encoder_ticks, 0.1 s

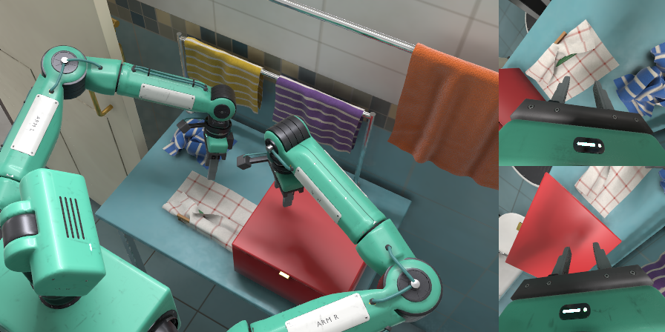R joints 99 42 -85 110 -80 98 -71, 531 -167 233, 0 0 -100, 63 77 0, 44. L joints 102 20 -114 85 121 -82 6, 568 75 102, -35 0 -94, 72 64 -27, 47. Torso joints 561. Base. Camera -87 -480 1328, 48 31 -82, 53 -85 -1
3171,2525,1080,3301,1136,3158,1236,44,3210,2278,747,3016,3430,1111,2119,47,561,0,0,2048

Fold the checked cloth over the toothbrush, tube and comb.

3168,2478,1082,3273,1126,3158,1184,44,3230,2287,729,3040,3410,1142,2204,47,561,0,0,2048
